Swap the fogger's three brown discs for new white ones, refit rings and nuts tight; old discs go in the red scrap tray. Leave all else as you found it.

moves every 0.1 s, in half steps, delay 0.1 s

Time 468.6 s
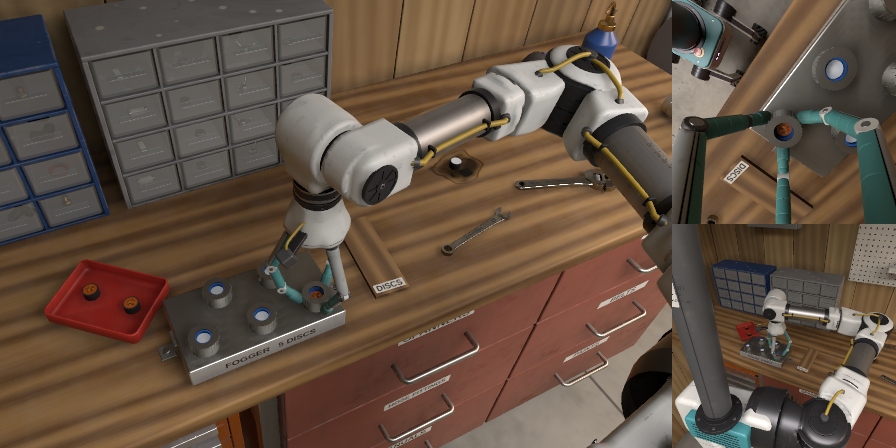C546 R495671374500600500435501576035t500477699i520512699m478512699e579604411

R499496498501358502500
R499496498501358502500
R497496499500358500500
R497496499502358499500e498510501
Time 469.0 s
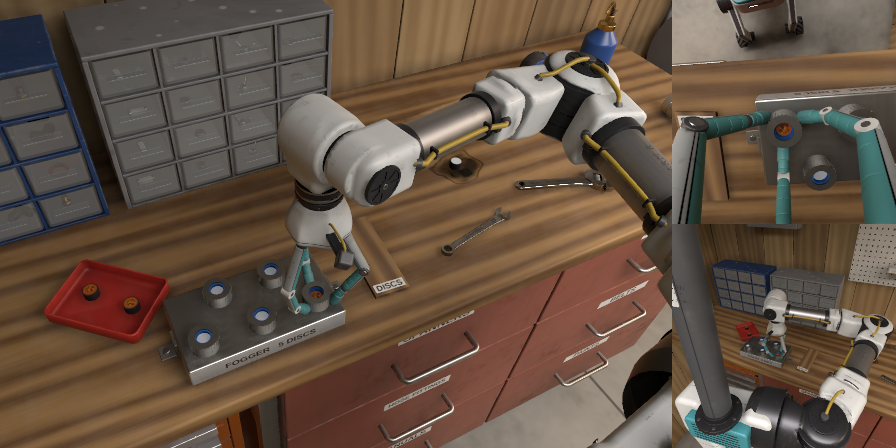C546 R496670374500600500400500502035t500477699i520512699m478512699e579606411

R497496499502358499500
R497496499500358500500
R497496497500358500500
R497496497500358500500e503508501
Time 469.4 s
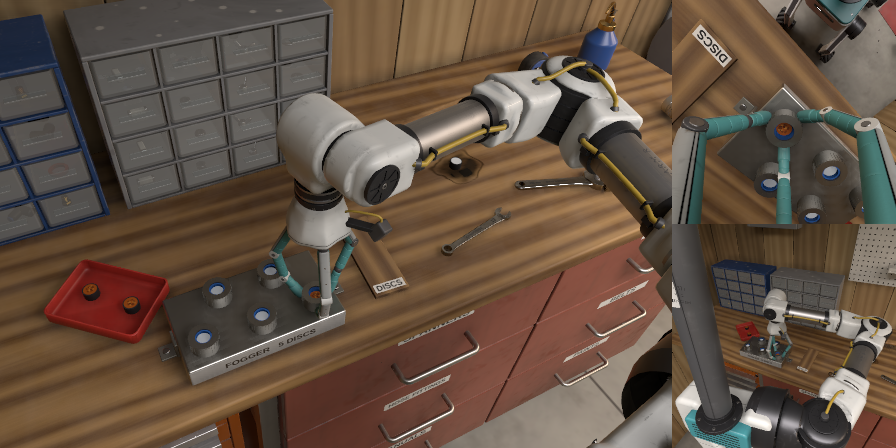C546 R496670374500600500433500426035t500477699i521512699m479512699e579608412

R497496497500358500500
R497496497500358500500
R499496496500358500500
R499496496501358502500t500517495m524488491e503508501
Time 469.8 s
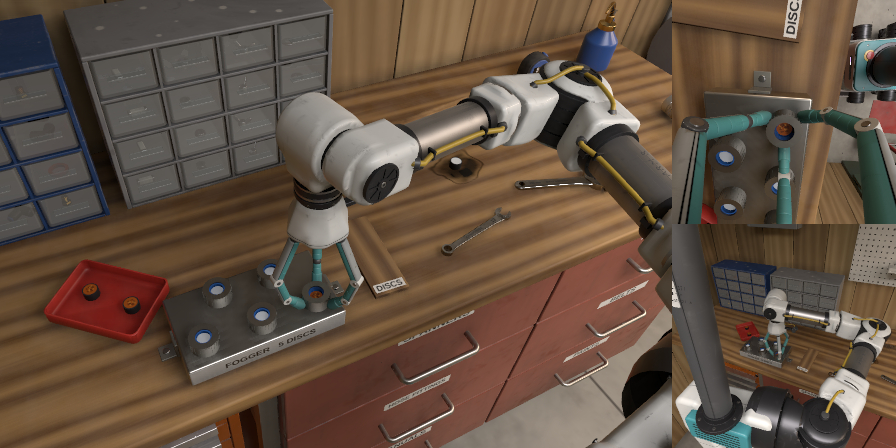C546 R496670375500600500512500401035t500477699i520512699m479512699e578609411

R498496494501358502500
R498496494500360500500
R498496494500360500500
R499496496500358500500e502506499
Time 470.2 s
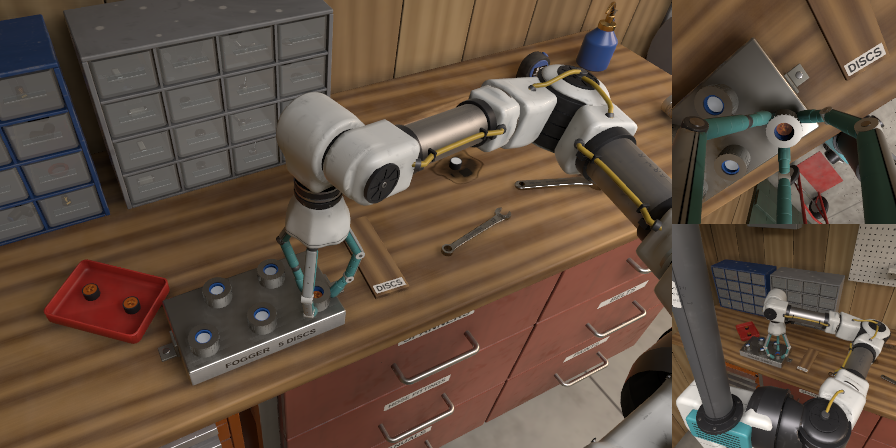C546 R496670375500600500582500443035t500477699i521512699m479513699e578611412

R500496496501358502500i477488491
R500496496501366502500
R500498496500406500500
R500498496500450500500
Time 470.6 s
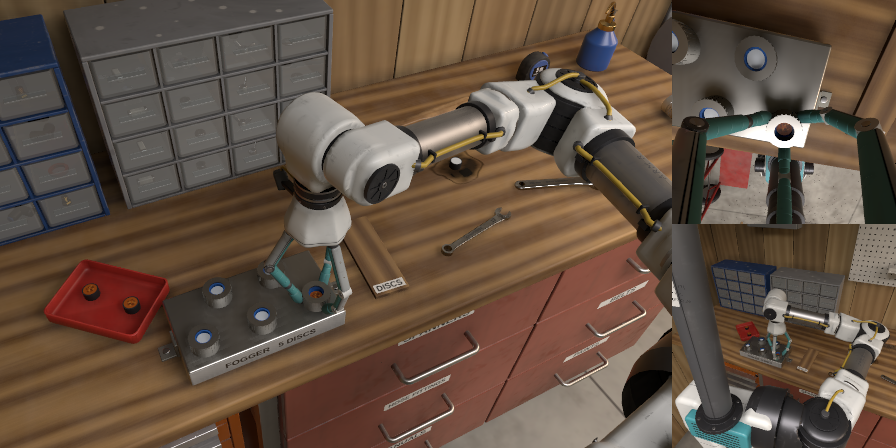C546 R495670374500600500598500522035t500477699i521512699m479513699e578612411

hold
hold
hold
R501496497502504499500t500513497i482491494m518490494
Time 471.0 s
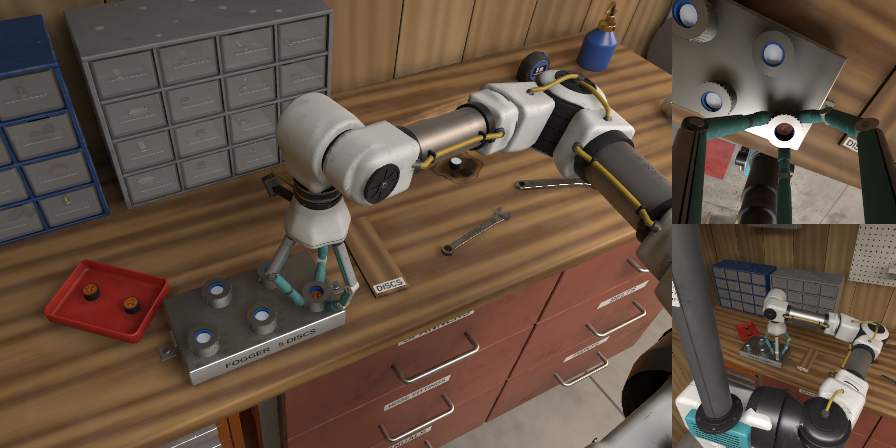C546 R495670374500600500594500535035t500477699i521512699m479513699e578613411

R501496497502514499500t500504499i494497498m506497498
R501496497500552500500t500499500i501500500m499500500
R499498498500594500500i501501500m499501500e505494502
R499498498500624500500t500499500i501501500m498500500
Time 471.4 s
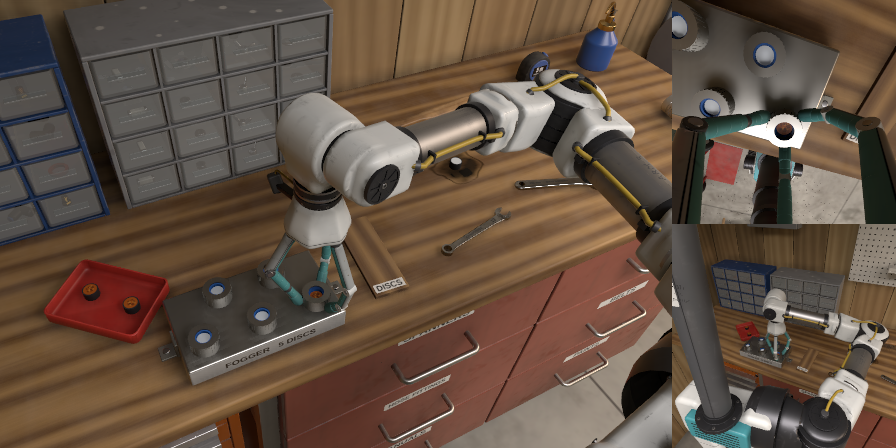C546 R495670374500600500598500518039t500475699i523512699m478514699e578613411

R499498498500636500500t500499500i501502500m498501500
R499498496500638500500t500497500i502502500m497501500
R500498496500638500500m499501500e504490500
R499498496500638500500t500498500m499500500
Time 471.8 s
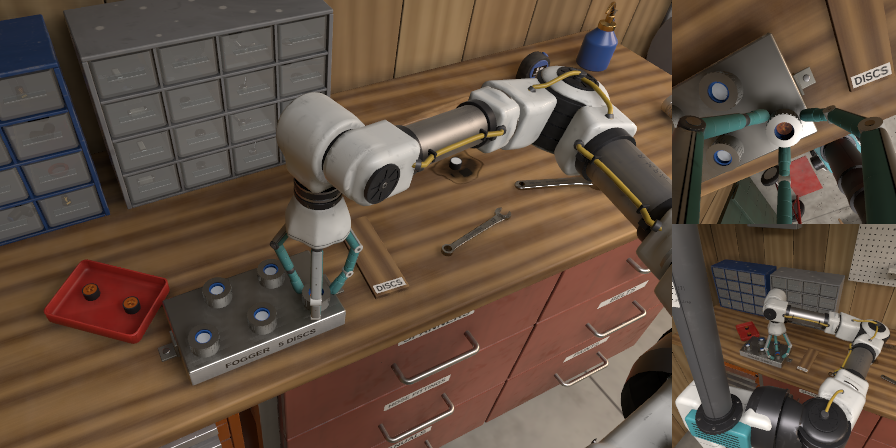C546 R495670374500600500581500441044t500472699i524514699m475515699e578612411

R499498498500638500500
R499498498500640500500t500499500
R499498498500640500500e503490501
R499498498500640500500
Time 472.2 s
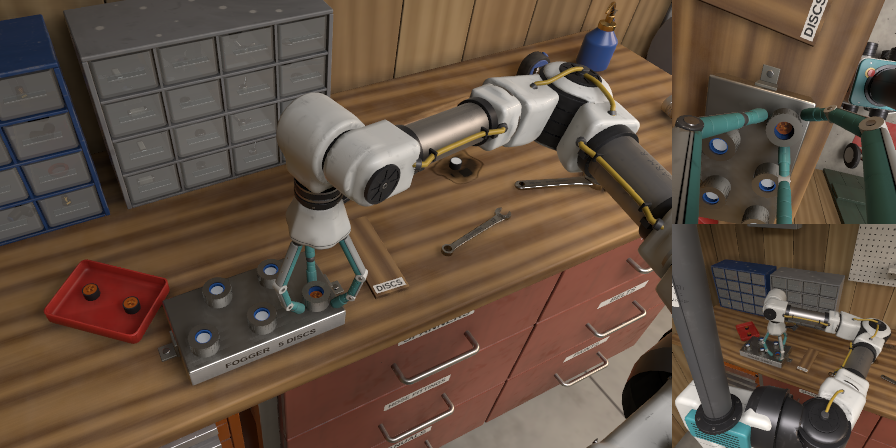C546 R495670374500600500510500401046t500471699i525515700m475515699e578610411

R499498498500638500500
R501496497500638500500
R500498496500638500500e504490500
R500498496500640500500
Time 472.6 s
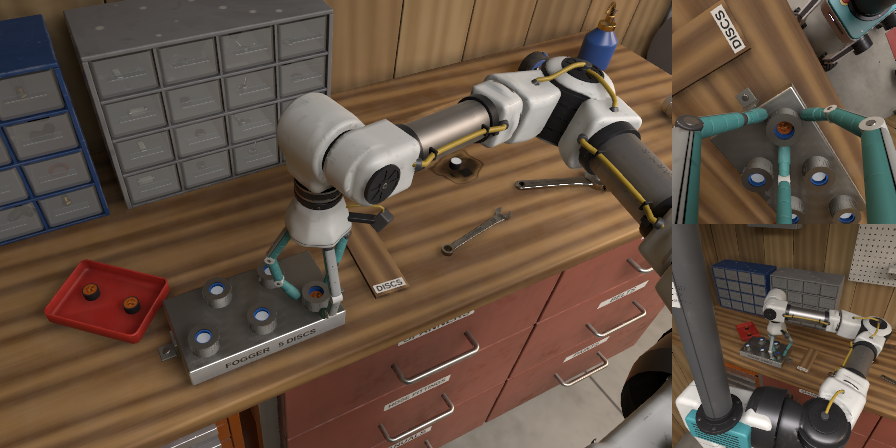C546 R495670375500600500433500426046t500471699i525515700m475515699e579608412

R499498496500640500500
R499498498500640500500
R499498498500638500500e504488500
R499498498500638500500
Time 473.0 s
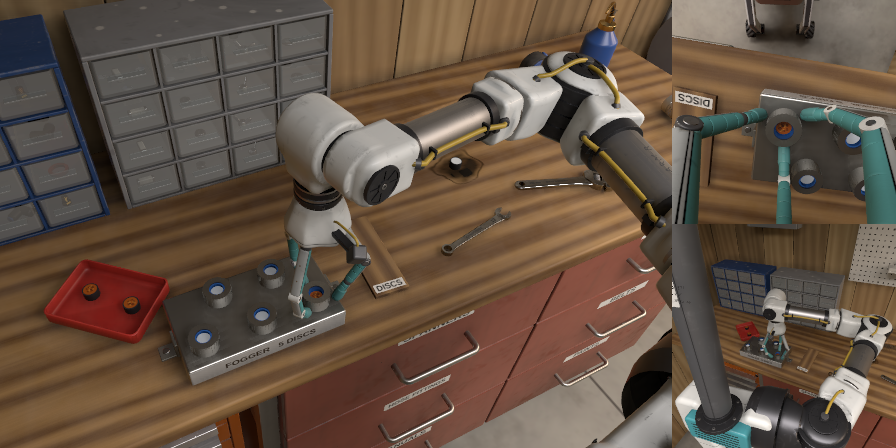C546 R495670374500600500400500501046t500471699i525515700m475515699e579606411

R499498496500638500500
R499498498500640500500
R499498498500632500500t500503500i498498500m502499500e507488502
R501498497500600500500t500505500i496497500m504498500
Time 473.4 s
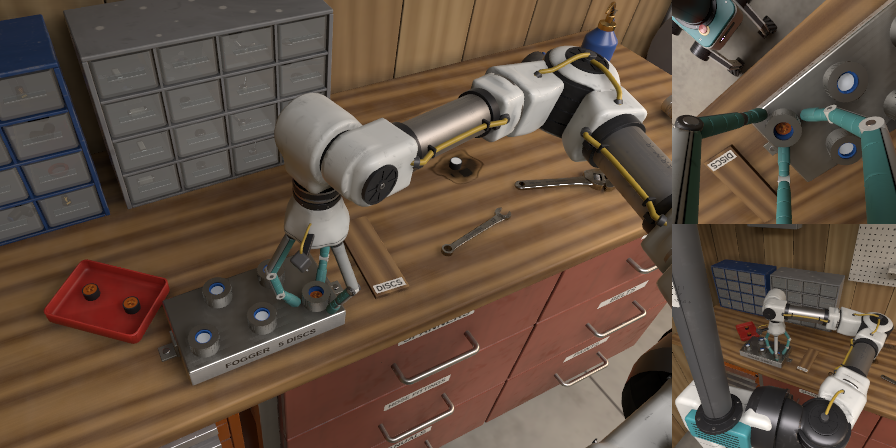C546 R495670374500600500433500575046t500471699i525515700m475515699e579604411

R500498496501560502500t500505500i496497500m504498500
R499498496500528500500t500499500i496498500m504498500
R499498498500512500500t500503499i496498499m504497499
R499498498500502500500t500510497i487493496m512492496
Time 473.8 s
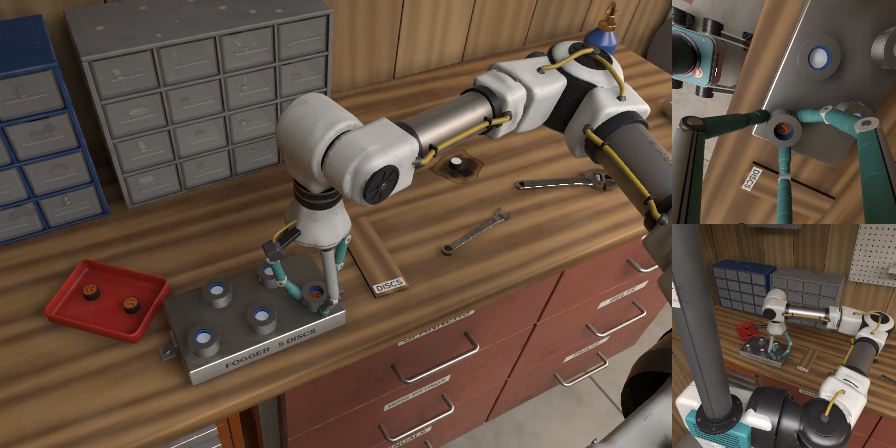C546 R495670374500600500465500594039t500473700i522512700m478514700e579602411

R500498496500490500500t500517495i479489492m520487492
R500496496500450500500t500518495i477488492m522486492
R501496497500406500500i478488492
R501496497500374500500m522486492e503510501
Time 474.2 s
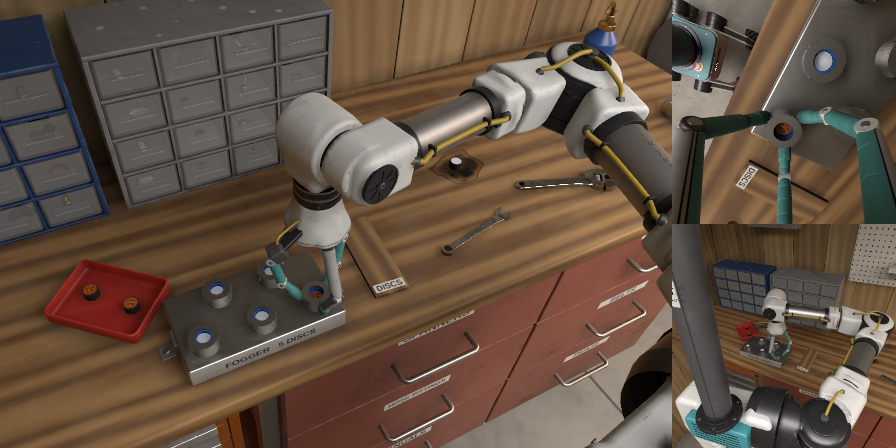C546 R495670374500600500451500587035t500476699i520512699m479513699e579603411

R499496498500362500500
R499496498500360500500
R499496498500360500500
R499494498500358500500
